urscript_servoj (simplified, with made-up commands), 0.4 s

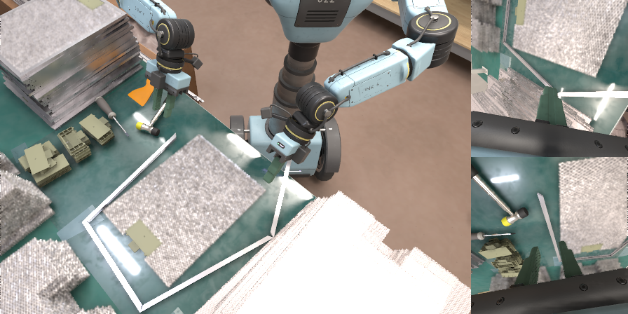R joints 68 94 -68 134 64 -84 81, 350 -451 159, 35 -28 -89, 63 78 0, 32. L joints 96 -5 -104 64 84 -46 121, 563 -171 158, 42 -43 -80, -56 57 -60, 0. Torso joints 223. Camera 920 -262 842, -52 1 -86, 2 100 0
right: servoj([1.1869, 1.6334, -1.1876, 2.3354, 1.1228, -1.4704, 1.4148])
right: rq_move(181)
left: servoj([1.6839, -0.0953, -1.8126, 1.1167, 1.4742, -0.8111, 2.1084])
left: rq_move(255)
set_torso([0.223])

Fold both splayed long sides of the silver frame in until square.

right: servoj([1.1844, 1.6337, -1.1689, 2.3345, 1.1343, -1.4800, 1.4085])
left: servoj([1.6910, -0.0944, -1.8088, 1.1174, 1.4799, -0.8164, 2.1055])
set_torso([0.186])
